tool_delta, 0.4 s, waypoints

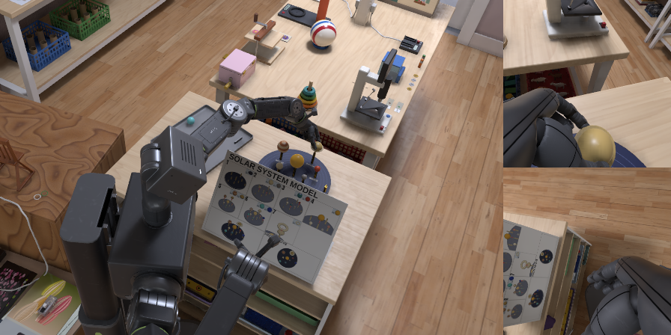R 88 986 613, -27 47 84, 53 80 -28, 81, tips 13 -10 103, 18 89 104, 3 90 105, -11 90 102, -24 88 86. L 378 1330 1338, 41 69 -60, -43 -43 -79, 22, tips 12 -14 104, 13 -60 105, 6 -38 52, -9 -36 47, -18 -35 43. Base. Camera 1444, 7 74 67, 100 -10 0

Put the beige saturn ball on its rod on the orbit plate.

R500500500t500500500i500500500m500500500r500500500l500500500 L498499501500500500485t500487498i502513497m500500500r500500500l500500500 B500500500
